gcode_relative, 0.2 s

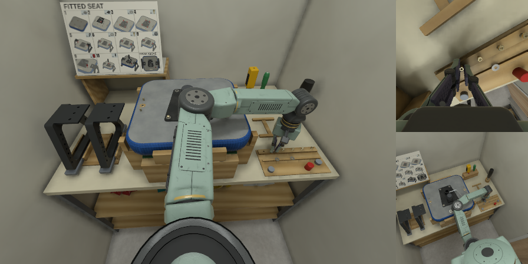R 646 -377 760, 0 0 -100, -52 -86 0, 8. Base. Head -4 47. Camera 236 -6 1328, 68 -5 -73, -7 -100 0

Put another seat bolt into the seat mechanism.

G91 G1 X2.1 Y1.4 Z16.0 A0.0 B0.1 C0.3 S5.2
